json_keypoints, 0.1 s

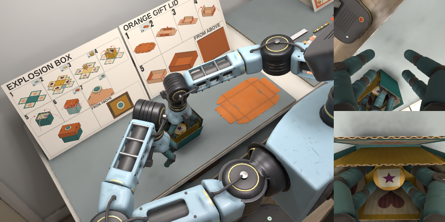R 448 138 884, 1 0 -100, 2 -100 0, 40, tips 19 -28 131, 19 28 131, -19 28 131, -19 -29 130. L 352 284 980, 1 0 -100, 70 72 0, 43, tips 19 29 131, 19 -29 131, -19 -29 131, -19 29 131. Base. Camera -110 489 1870, 53 -29 -80, -57 -82 -8
{"right": {"points": [447.5, 138.5, 1004.5, 447.8, 168.4, 884.5, 448.9, 108.4, 884.5], "thumb": [19.1, -28.4, 130.7], "index": [18.6, 27.8, 130.8], "middle": [-18.6, 27.9, 131.0], "ring": [-18.6, -28.5, 130.5]}, "left": {"points": [351.1, 284.0, 1099.5, 373.7, 306.4, 979.7, 330.0, 261.5, 979.4], "thumb": [18.5, 29.4, 130.7], "index": [18.6, -29.4, 131.0], "middle": [-18.6, -29.3, 131.1], "ring": [-18.6, 29.1, 130.8]}, "base": [0.0, 0.0, 0.000]}

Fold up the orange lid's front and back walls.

{"right": {"points": [447.5, 138.0, 1018.2, 447.7, 168.9, 898.2, 449.0, 106.9, 898.3], "thumb": [19.1, -28.9, 130.7], "index": [18.6, 28.8, 130.8], "middle": [-18.6, 29.1, 131.0], "ring": [-18.6, -29.2, 130.7]}, "left": {"points": [351.1, 284.1, 1099.5, 373.8, 306.6, 979.6, 330.0, 261.5, 979.3], "thumb": [18.5, 29.6, 130.8], "index": [18.6, -30.1, 131.0], "middle": [-18.6, -29.9, 131.1], "ring": [-18.6, 29.7, 130.8]}}
